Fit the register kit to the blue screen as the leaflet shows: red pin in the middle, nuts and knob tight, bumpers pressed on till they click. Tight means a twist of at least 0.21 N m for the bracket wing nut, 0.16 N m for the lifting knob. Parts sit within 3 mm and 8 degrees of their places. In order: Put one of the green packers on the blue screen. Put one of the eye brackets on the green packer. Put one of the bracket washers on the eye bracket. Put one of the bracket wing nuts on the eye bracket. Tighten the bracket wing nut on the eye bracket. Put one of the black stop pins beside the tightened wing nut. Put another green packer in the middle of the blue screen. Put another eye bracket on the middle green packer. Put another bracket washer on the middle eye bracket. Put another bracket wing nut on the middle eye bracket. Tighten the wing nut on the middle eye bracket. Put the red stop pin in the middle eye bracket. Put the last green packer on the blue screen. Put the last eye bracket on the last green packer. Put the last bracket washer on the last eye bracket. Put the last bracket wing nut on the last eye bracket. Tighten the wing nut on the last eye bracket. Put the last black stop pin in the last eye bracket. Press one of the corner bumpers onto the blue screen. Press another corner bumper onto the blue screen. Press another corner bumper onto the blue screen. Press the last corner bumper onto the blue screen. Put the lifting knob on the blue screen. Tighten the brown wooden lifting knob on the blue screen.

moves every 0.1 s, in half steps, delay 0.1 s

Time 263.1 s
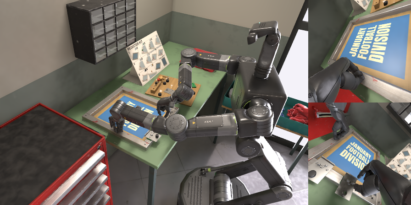C538 R525722502500600500414500552008t515530625i515563626m507544574r490540566l478539559e562662565 L467735480506598483533482407000t512453622i521454624m505449625r488449622l472412610e536675428

hold
R504498501
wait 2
L502478500
L504454501
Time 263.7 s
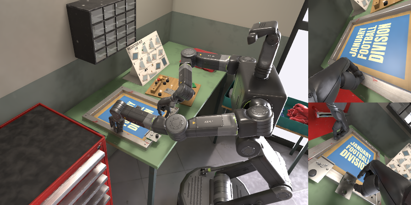C538 R526722502500600500414500552008t515530625i515563626m507544574r490540566l478539559e562662565 L467735480506598483533482407000t512453622i521454624m505449625r488449622l472412610e536675428

L502424500
L505406497500498500500
L514400478502486500500e494466436
L528404461504474503500e499474398
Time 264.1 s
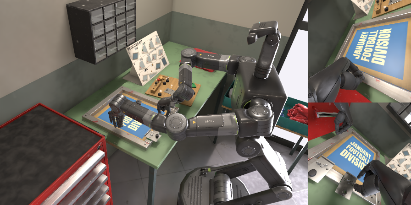C538 R526722502500600500414500552008t515530625i515563626m507544574r490540566l478539559e562662565 L467723480506598483533483407000t512453622i521454624m505449625r488449622l472412610e535671424

L540406443506464503500
L545398437507460503500
L547392434508456502500
L547388436506454503500
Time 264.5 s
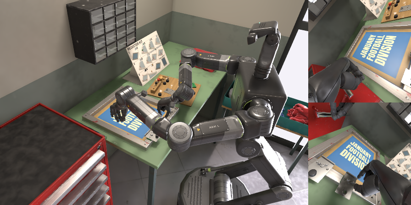C538 R526722501500600500414500552008t515530625i515563626m507544574r490540566l478539559e562663565 L473705471506599488552487416000t512453622i521454624m505449625r488449622l472412610e536666403

L547388436506454503500
L545388435506456503500e526454432
L547388434506454503500e529446434
L547388436503456505500e526448448
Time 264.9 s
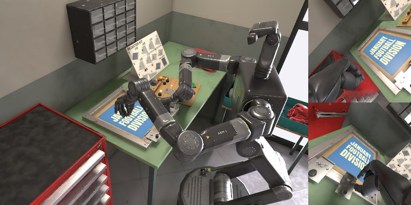C538 R526722502500600500414500552008t515530625i515563626m507544574r490540566l478539559e562662565 L481684458506600494575492434000t512453622i521454624m505449625r488449622l472412610e541659387

L547388436503456505500e527452454
L547386438503456507500
L547386438503454507500
L547384438501454506500
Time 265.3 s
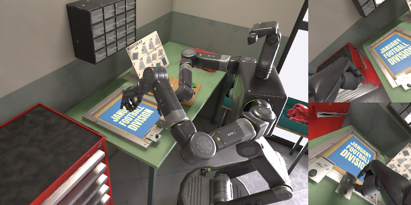C538 R526722501500600500414500552008t515530625i515563626m507544574r490540566l478539559e562663565 L490663446503600499591497459000t512453622i521454624m505449625r488449622l472412610e547649377

L539408448501462504500
L524446472
hold
hold
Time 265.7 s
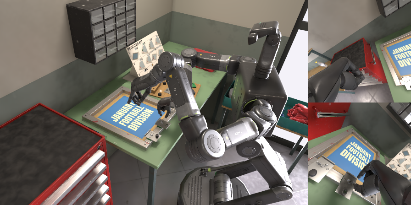C538 R526722501500600500414500552008t515530625i515563626m507544574r490540566l478539559e562663565 L497646436499600500598501482000t512453622i521454624m505449625r488449622l472412610e550642373

hold
hold
hold
R504496503
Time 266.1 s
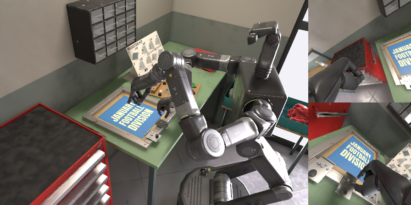C538 R526722501500600500414500552008t515530625i515563626m507544574r490540566l478539559e562663565 L497646436500600500598500482000t512453622i521454624m505449625r488449622l472412610e550641373

R504496503
hold
hold
B500499500
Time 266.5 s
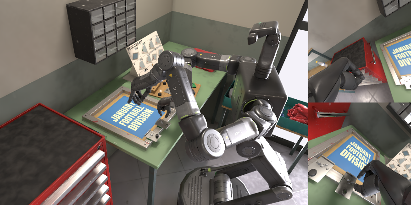C538 R526722502500600500414500552008t515530625i515563626m507544574r490540566l478539559e562662566 L497646436500600500598500482000t512453622i521454624m505449625r488449622l472412610e550641373

B497492499
B494481499
B492476499
R506496509 B494481499
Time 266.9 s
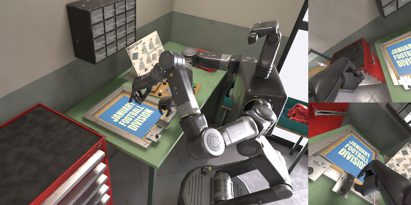C538 R528722505501600501414500552008t515530625i515563626m507544574r490540566l478539559e564662569 L498646440500600500598500482000t512453622i521454624m505449625r488449622l472412610e552641377

hold
hold
hold
hold
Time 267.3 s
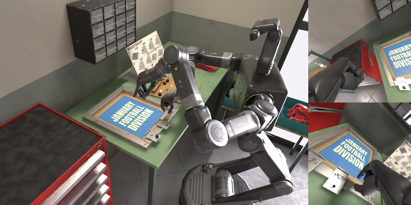C538 R530722510500600500415500552008t515530625i515563626m507544574r490540566l478539559e566662574 L501646445500600500598500482000t512453622i521454624m505449625r488449622l472412610e554641382

hold
hold
hold
hold
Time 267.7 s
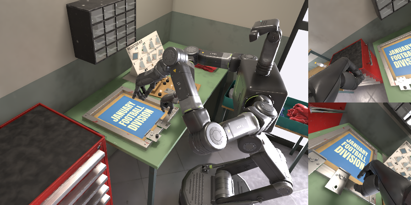C538 R530722510500600500415500552008t515530625i515563626m507544574r490540566l478539559e566662573 L501646445500600500598500482000t512453622i521454624m505449625r488449622l472412610e554641381

hold
R490500480500526500500 L502498500
R481500464500552500500e469506419
R477502453500568500500e462492393
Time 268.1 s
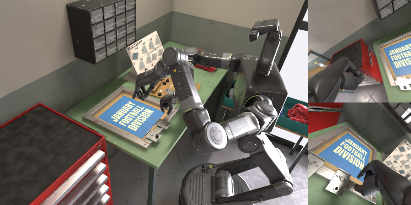C538 R529722508500600500420500560008t515530625i515563626m507544574r490540566l478539559e565663572 L501646444500600500598500482000t512453622i521454624m505449625r488449622l472412610e554641381

R478506457502562500500e470476401
R486512469500546502500e480482423
R491514482500528502500e491490453 L504496503
R499510496500514500500
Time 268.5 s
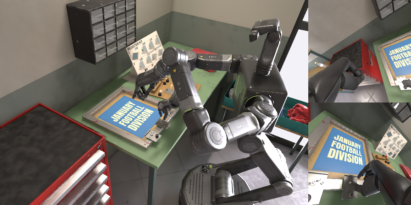C538 R525724500500600500447500585008t515530625i515563626m507544574r490540566l478539559e559661553 L501646444500600500598500482000t512453622i521454624m505449625r488449622l472412610e554641381

R500502500
R502498500500500500500
R502498500
hold
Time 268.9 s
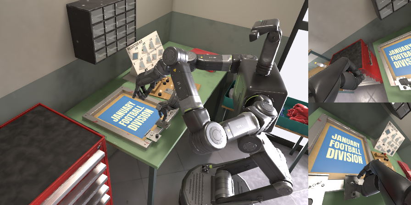C538 R524725499500600500450500587008t515530625i515563626m507544574r490540566l478539559e559661550 L501646445500600500598500482000t512453622i521454624m505449625r488449622l472412610e554641382

hold
hold
R499498504
hold
hold
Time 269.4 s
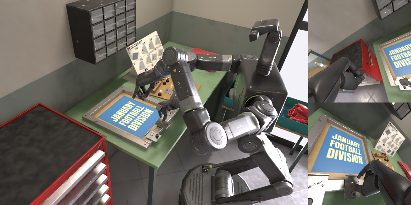C538 R524725499500600500450500587008t515530625i515563626m507544574r490540566l478539559e559661551 L501646444500600500598500482000t512453622i521454624m505449625r488449622l472412610e554641381

hold
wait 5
R504498501500484500500
R504500501500466502500
R504506501498438502500
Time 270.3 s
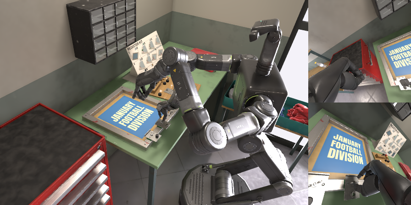C538 R524725499500600500445500583008t515530625i515563626m507544574r490540566l478539559e559660551 L501646444500600500598500482000t512453622i521454624m505449625r488449622l472412610e554641381

R504512501498418500500e511476557
R504510503500404500500e517472571
R504504503500400500500e522472574
R504500503500400500500
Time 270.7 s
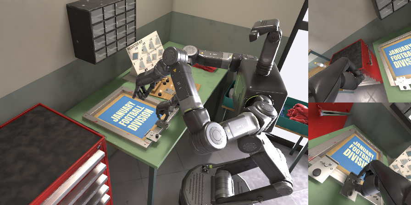C538 R524727499500600500410500543008t515530625i515563626m507544574r490540566l478539559e561656561 L501646444500600500598500482000t512453622i521454624m505449625r488449622l472412610e554641382

R504496501498400500500e532476576
R504498501498400500500
R502496502498400500500e533472561
R502498502498402500500
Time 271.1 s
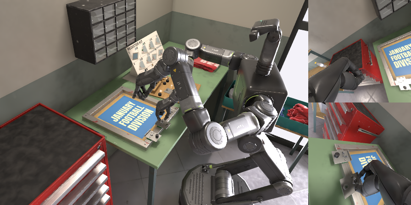C538 R525727499501600501402501478008t515530625i515563626m507544574r490540566l478539559e567652575 L501646444500600500598500482000t512453622i521454624m505449625r488449622l472412610e554641381

R502498502498406500500e518456524
R502498500498420500500e508442502
R500496500498436500500
R500496500498448500500t500501499
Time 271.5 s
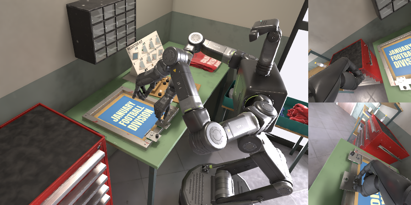C538 R525727499501600501431501428008t515530625i515563626m507544574r490540566l478539559e570644581 L501646445500600500598500482000t512453622i521454624m505449625r488449622l472412610e554641381

R500498500498452502500e501516506
R502498500500448502500e505568525
R502500502500442500500e506606530
R501498504500436500500i500499499e507614518
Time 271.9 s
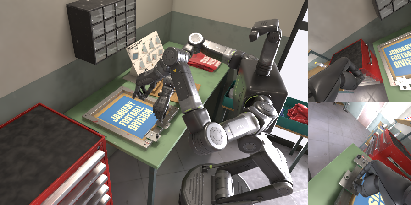C538 R524727499500600501458501409007t515531624i515563626m507544574r490540566l478539559e570645581 L501646444500600500598500482000t512453622i521454624m505449625r488449622l472412610e554641381

R502500502498424500500
R504498503500412500500
R504504501500414500500i500499500
R504512501500428500500
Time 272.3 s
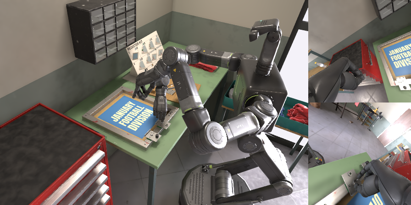C538 R524727499500600501508501400007t515531624i515562625m506544574r490540566l478539559e570663581 L501646445500600500598500482000t512453622i521454624m505449625r488449622l472412610e554641381

R502518500
R502522500500492500500i500501500
R502516502500532502500e508494520
R502510502500568502500
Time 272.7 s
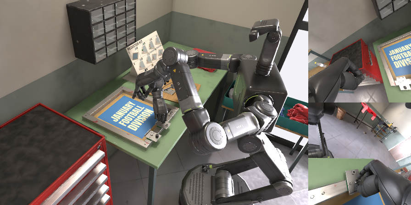C538 R524731499501600500529500404007t515531624i515562625m506544574r490540566l478539559e567668574 L501646444500600500598500482000t512453622i521454624m505449625r488449622l472412610e554641381

R502500502500586502500
R502496500500586500500t501499500i500502500
R502496500500578500500t501504499i500497499
R502498500500570500500t502509498i501492498m500500497r500500497l500500498e501436506
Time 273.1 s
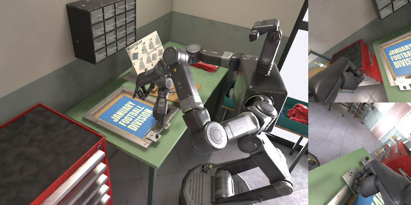C538 R524732499500600501476501403008t514531624i516564625m506544574r490540566l478539559e571663582 L501646445500600500598500482000t512453622i521454624m505449625r488449622l472412610e554641381

R502498500498564500500t502511497i501490497l501500497e496432497
R504496501498560500500i501492498m500500497r500500497
R504498501500562500500t501503499i500496499m500500497r500500497l501501497
R504496501500568500500m500500497
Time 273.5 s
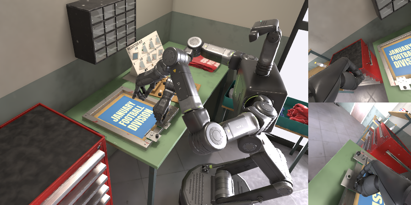C538 R524732499501600500439501421002t514536623i516561624m507544571r490540563l479539556e571652583 L501646444500600500598500482000t512453622i521454624m505449625r488449622l472412610e554642381

R502498500500576500500i501495499m500500497r500500497l500500498
R502496502500584502500t502504500m500500497r500501497l500500498
R502496500500594502500m500500497e482544466
R502498500500598500500t502502500i500496499m500500497r500501498l500501498
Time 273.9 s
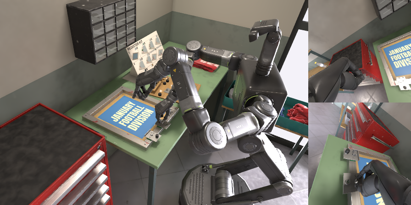C538 R524732499500600500408500460002t514535623i516561625m507544567r490541559l479540554e570657582 L501646444500600500598500482000t512453622i521454624m505449625r488449622l472412610e554642381

R500498500500600500500t502501499i500497499r500501499e468528433
R502498502502600500500t502500500i500499500r500501500l500501500
R502498502502600500500t502500500m500500502r500500501l500500502
R502498502502600498500t502500500i499501500m500500503r500500503e474532415
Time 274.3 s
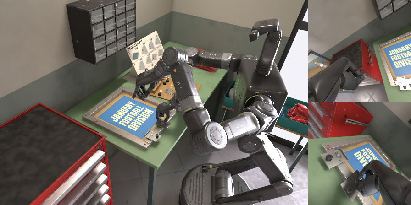C538 R524732499500600499403500523004t514534624i516560625m507544565r490542558l478541552e565663571 L501646444500600500598500482000t512453622i521454624m505449625r488449622l472412610e554641381

R504498503502598498500m500500504l501499503
R504498503502598498500t501500500m500500503r500499503e483528419
R504500501500588498500m500499503l501499502e485510428
R504498501500558498500r500499502l500500502
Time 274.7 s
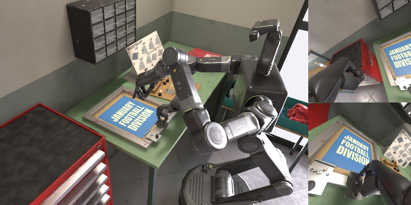C538 R524732499499600499436500577005t514532624i515561625m507544569r490541562l479540556e561669557 L501646444500600500598500482000t512453622i521454624m505449625r488449622l472412610e554641381

Ri500499500
Rt502501500l500500501
hold
hold
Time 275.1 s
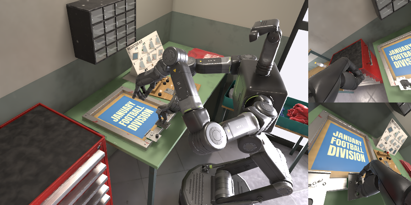C538 R524732499500600500450500587005t514532624i516561625m507543571r490540563l479540557e560669551 L501646444500600500598500482000t512453622i521454624m505449625r488449622l472412610e554641382

hold
Rt501500500m499501501
R504500501r500500501
Ri499500500
Rm500500501l500500501
R504498501
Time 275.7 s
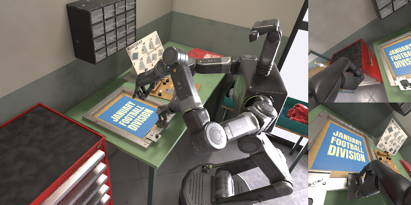C538 R524732499500600500450500587006t514532624i516561625m506544571r490540564l479540557e560669551 L501646444500600500598500482000t512453622i521454624m505449625r488449622l472412610e554641382

Rt501501500
hold
R504494501500490500500
R504488503500474500500i500499500r500500501
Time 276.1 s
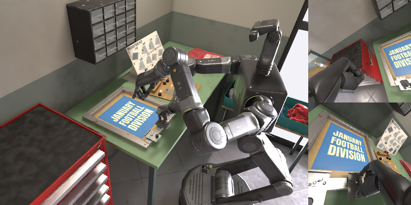C538 R524732499500600500450500587005t514532624i515562625m506544572r490540564l479540558e560669551 L501646444500600500598500482000t512453622i521454624m505449625r488449622l472412610e554641382

R504482503500450500500i500499500m500500501e501468535
R502478502500432500500t500498500i500501500m500500502r500500502l500500501e505460548
R502480502500416500500i500501500e512458565
R502484502500408500500e518462575
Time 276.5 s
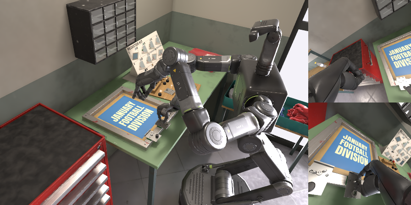C538 R525729499500600500428500569005t515533624i515562625m506543573r490540565l478540559e561665557 L501646444500600500598500482000t512453622i521454624m505449625r488449622l472412610e554641382

R502490502498402502500e525466580
R502494500498404502500e529472579
R502496502498404500500
R502496502500404500500
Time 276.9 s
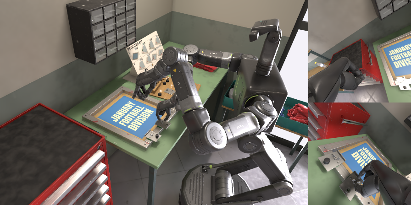C538 R525728499500600500401500513007t515531624i515563625m506544574r490540566l478540559e565658571 L501646444500600500598500482000t512453622i521454624m505449625r488449622l472412610e554641381

R502496502498402500500e532474557
R502498500498404500500
R500498502498414500500e514456521
R500498502498428500500e506448503
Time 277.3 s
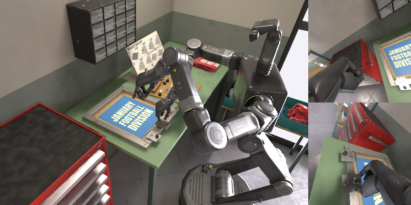C538 R525727499501600501413501451007t515531624i515563625m506544574r490540566l478540559e570653582 L501646444500600500598500482000t512453622i521454624m505449625r488449622l472412610e554641381

R500496502498438500500
R500496502498442500500
R500498502498444502500e501524506
R500498502498444502500e503564515
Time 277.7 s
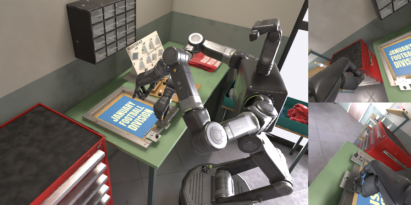C538 R525727499501600501443501418007t515531624i515563625m506544574r490540566l478540559e571645581 L501646444500600500598500482000t512453622i521454624m505449625r488449622l472412610e554641381

R502498500500440500500e506594513
R502496502500428500500
R504498503500414500500i500499500
R504500501498404500500
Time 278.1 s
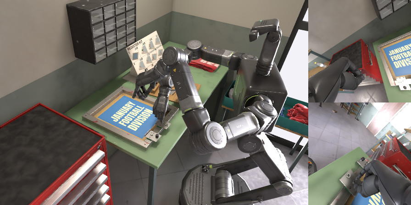C538 R524727499500600501479501402008t515531624i515563625m506544574r490540566l478540559e571659583 L501646445500600500598500482000t512453622i521454624m505449625r488449622l472412610e554641381

R504500499500400500500
R502500500500402500500
R502498500500406502500
R502504500500420500500e469502419
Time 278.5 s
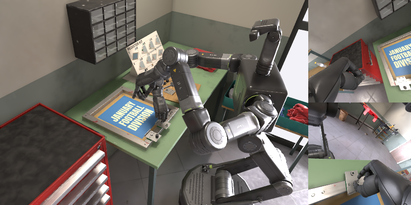C538 R525727499500600500541500409007t515531624i515562625m506544574r490540566l478540559e566667572 L501646444500600500598500482000t512453622i521454624m505449625r488449622l472412610e554641381

R502514500502438500500
R502520502502470500500
R502520502502504502500
R501514504502544502500
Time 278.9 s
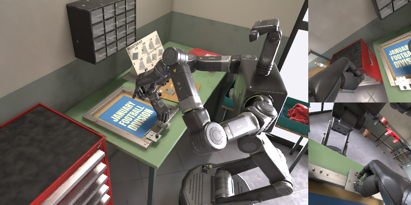C538 R525730499501600500575499434007t515531624i515562625m506544574r490540566l478540559e562669560 L501646444500600500598500482000t512453622i521454624m505449625r488449622l472412610e554641381

R501506504500574500500e525502570
R502498502500590500500
R502496502500594500500
R504496501500594502500e533478574
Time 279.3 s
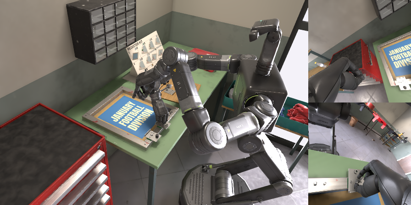C538 R524732499500600501543501410007t514531624i515562626m506544574r490540566l478540559e566669570 L501646445500600500598500482000t512453622i521454624m505449625r488449622l472412610e554641381

R504496501498594502500t502501500
R504496501498586502500
R502496500498578502500e511446527
R502498500500570502500t503501500
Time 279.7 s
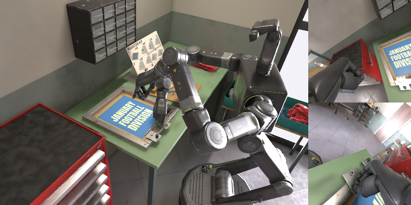C538 R525732499501600501484501401008t514530624i516563626m506544574r490540566l478540559e571664583 L501646444500600500598500482000t512453622i521454624m505449625r488449622l472412610e554641381

R502498500500566500500e494436497
R504498501500562500500t502502500
R504498501498564500500
R502498500498572500500i499499499
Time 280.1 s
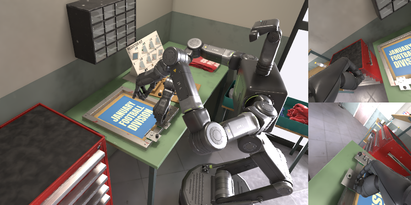C538 R525732499500600501444501417008t515530624i516563626m506544574r490540566l478540559e571653583 L501646444500600500598500482000t512453622i521454624m505449625r488449622l472412610e554642381

R502498500500582500500
R500496500500590502500
R500496500500592502500t501502500e479536459
R500496502500594502500
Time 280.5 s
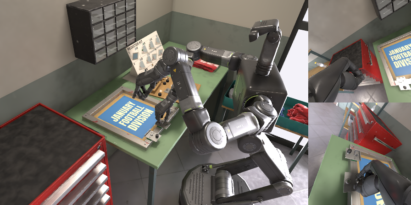C538 R525732499501600500411501455008t516531625i515563625m506544574r490540566l478540559e571660582 L501646444500600500598500482000t512453622i521454624m505449625r488449622l472412610e554642382

R500496502500596500500
R500498502500596500500e469528427
R502498502502596500500t500502499
R502498502502594500500
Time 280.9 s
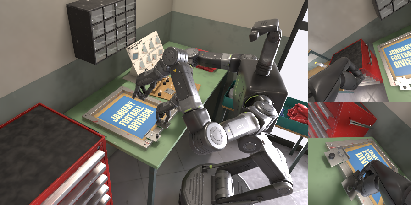C538 R525732499500600499401501516008t516530625i515563625m506544574r490540566l478540559e566666571 L501646444500600500598500482000t512453622i521454624m505449625r488449622l472412610e554641381

R504498503502594500500t500503499i500499500e481532421
R504498503502594500500e482518423
R504498503502588498500e482492427
R504498503500558500500i499499501
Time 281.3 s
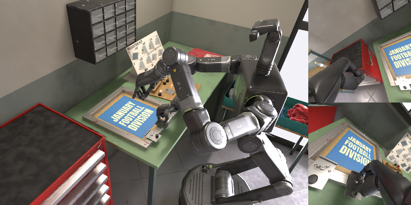C538 R525732499500600499430500571007t516531624i515562625m506544574r490540566l478540559e562671557 L501646444500600500598500482000t512453622i521454624m505449625r488449622l472412610e554641382

R502496502500526500500t499501500
hold
Ri499500500
hold
